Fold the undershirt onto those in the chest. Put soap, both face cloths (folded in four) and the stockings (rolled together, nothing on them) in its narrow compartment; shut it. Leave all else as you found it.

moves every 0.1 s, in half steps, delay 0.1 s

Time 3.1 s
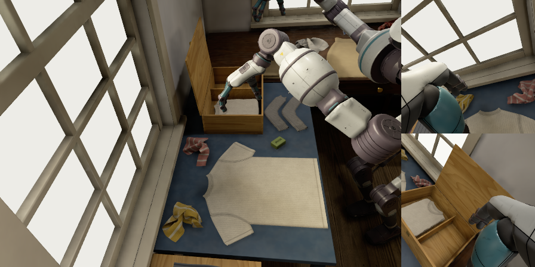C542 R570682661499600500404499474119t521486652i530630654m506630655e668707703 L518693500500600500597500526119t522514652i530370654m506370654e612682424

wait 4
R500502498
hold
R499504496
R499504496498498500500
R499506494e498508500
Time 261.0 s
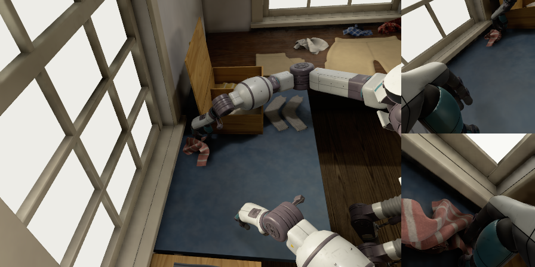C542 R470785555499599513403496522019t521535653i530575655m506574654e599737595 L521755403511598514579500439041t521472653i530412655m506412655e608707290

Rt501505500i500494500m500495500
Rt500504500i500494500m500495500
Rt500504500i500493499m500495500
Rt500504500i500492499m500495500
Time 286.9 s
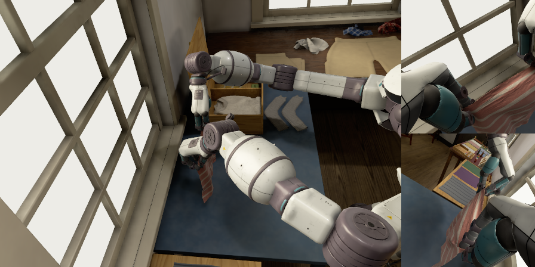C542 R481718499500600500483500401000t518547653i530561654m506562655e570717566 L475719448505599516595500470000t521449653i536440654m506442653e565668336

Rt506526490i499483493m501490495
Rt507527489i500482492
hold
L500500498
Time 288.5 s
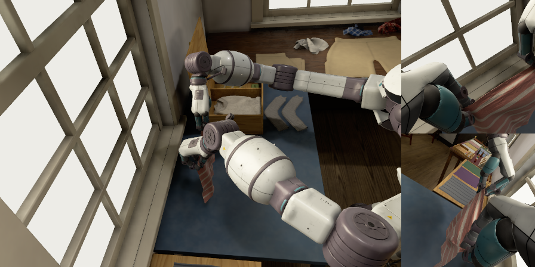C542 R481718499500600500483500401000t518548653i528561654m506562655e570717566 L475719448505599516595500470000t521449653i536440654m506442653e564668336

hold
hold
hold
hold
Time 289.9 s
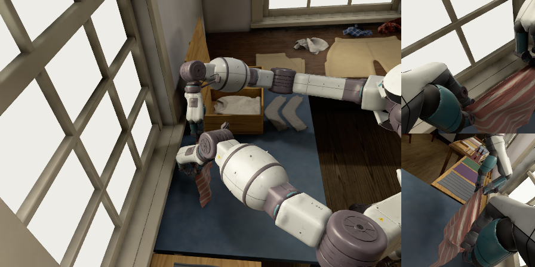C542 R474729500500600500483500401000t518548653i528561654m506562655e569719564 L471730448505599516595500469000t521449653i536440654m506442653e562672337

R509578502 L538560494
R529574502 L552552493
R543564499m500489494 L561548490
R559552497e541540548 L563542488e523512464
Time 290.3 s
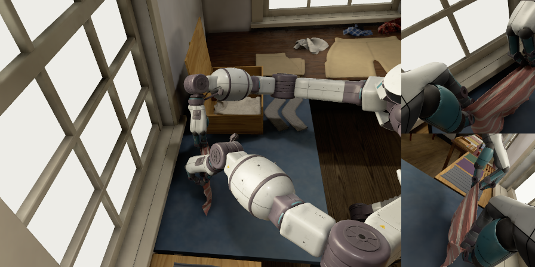C542 R477743499500600500484500401000t517548653i528562654m506562656e572728566 L479742448505599516595500470000t521449653i536440654m506442653e563676334

R567546495 L565540488e523512464
R569544497 L565540488e521514467
R567546497t507526490m502491495 L565542490e520516469
R567546497 L561544489e520518469
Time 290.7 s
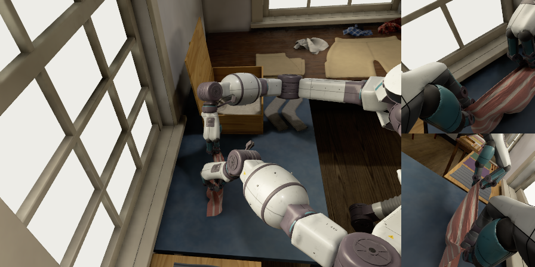C542 R490753497499600500484500401000t517548653i528562655m505561655e580736575 L492750446505599516595500470000t521449653i536439654m506442653e567679327

R567548495 L563544488e520520469
R567546495 L563544488e518522471
R567546495 L563542490e518520471
R567548497 L563544490502504498500e517522476
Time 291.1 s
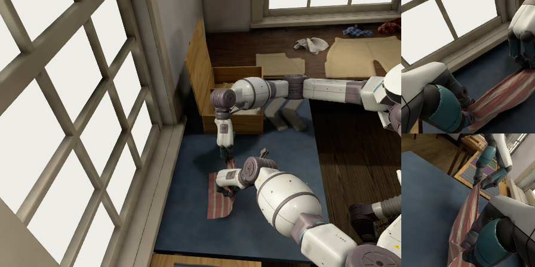C542 R503762496500600500483500401000t517548653i528562654m506561655e588743583 L504759444505599516595501470000t521449653i536440654m506442653e570682322

R565548496 L561546490502506498500e519522473
R565548496 L559548489500508498500
R563548496 L559548489500510500500
R558544495 L553540490500510500500
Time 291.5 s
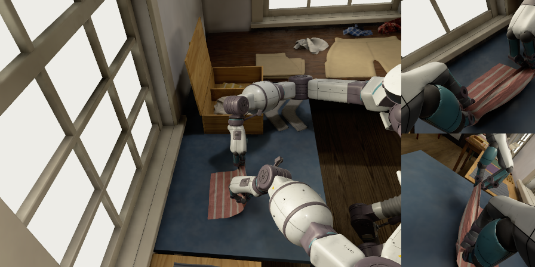C542 R516771494500600500483500401000t517548653i528562654m506561655e597749589 L516768442506599516594500466000t521449653i536439654m506442653e573686317

R549536497 L545534492502508498500
R537526500 L531526493
R525520501 L523520495e508508490
R513512501 L514512497500502500500e505498495
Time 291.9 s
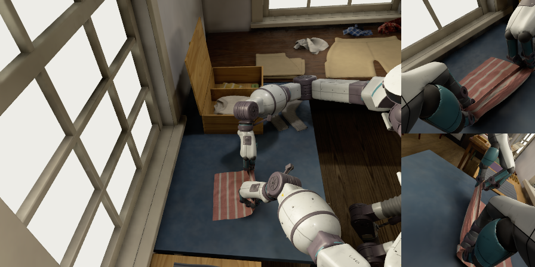C542 R525778493500600500483500401000t517548653i528562654m506561655e604752593 L524774441506599516593500462000t521449653i536440654m506441653e575691314

L505504497e503496497
Le502502500
hold
hold
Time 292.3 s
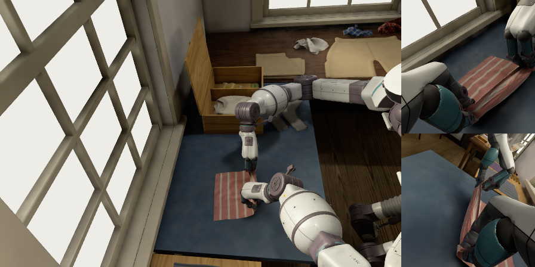C542 R526779493500600500483500401000t517548653i528562654m506561655e605753593 L525775441506599515592500461000t521449653i536440654m506441653e575691314

hold
R491494504 L491492498
R480488504 L481484498502498500500
R468480505 L465478498
R458478505502498500500 L452480498500496498500
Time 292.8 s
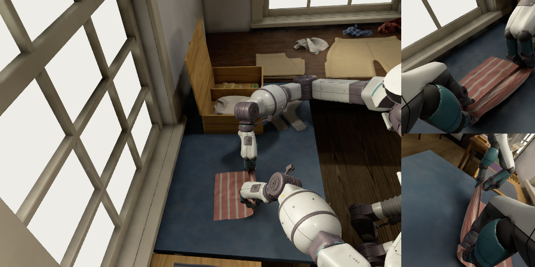C542 R524778493500600500483500401000t517548653i528562654m506561655e604753593 L523774441506599516592500462000t521449653i536440654m506441653e575691314

R444480504 L440486499500494498500e484486520
R435490504500496500500 L433496501500492500500e479490525
R433504505500496500500e461490470 L428508500500492500500e477498526
R433512503500496502500 L430518499498492500500e472504531
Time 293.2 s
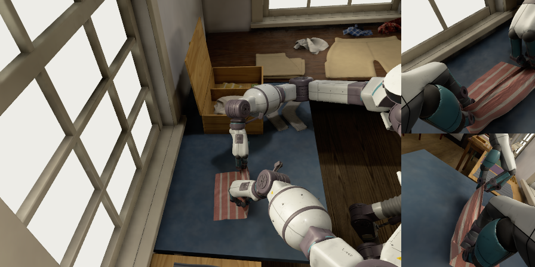C542 R514774493500600500485500401000t517548653i528562654m506561655e597751588 L513771442506599516594500466000t521449653i536440654m506442653e572688318

R435518502502494502500 L434528498497492503500e473508526
R439526501502492502500 L440538499497492503500e472516529
R447528501500494502500 L451540499498492502500e477516524
R461532500500496500500 L465542498
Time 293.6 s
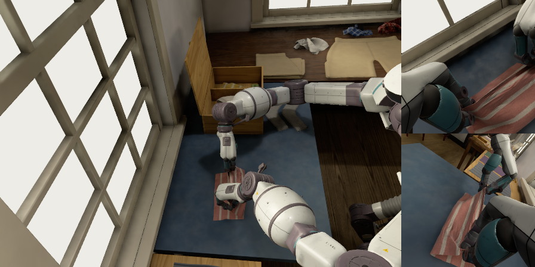C542 R502777493500600500490500401000t517548653i528562654m506561655e590750581 L499776442504599514596500471000t521449653i536440654m506442653e566690324

R473524500 L477532497
R484520500t507524491i501483493m500491495 L487524497
R492512500t507525491 L495514497
Rt507526490i501481492
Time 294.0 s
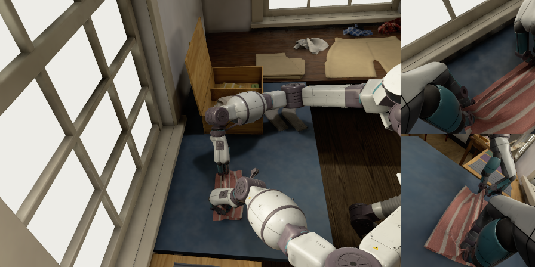C542 R495782493501600500492500400000t517548653i528562654m506561655e587751576 L494783442504599513596500473000t521449653i536440654m506442653e564693326

hold
hold
hold
R499502504t506523491i500486494m501496497 L498504500496500501500t503479491i493513494m500504498
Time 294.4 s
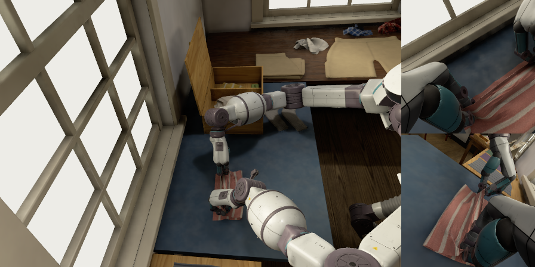C542 R495783493500600500492500400000t518547653i529561654m505559654e586752576 L494784442504599514596500473000t521449653i536440654m506442653e563693326

R499504504t505509496i501500499m500507500 L496506501492500502500t502494497i494502498m500493501
R501506506t504493500i501515501m500515501 L496508501490500502500t501511500i495486500m500488500
R501504506t504487500i501514499m500522502 L496508501490500502500t502516501i499483501m500483502
R501502504t504484502i500519500m500517501 L496504501t502520502i498482501m500486501
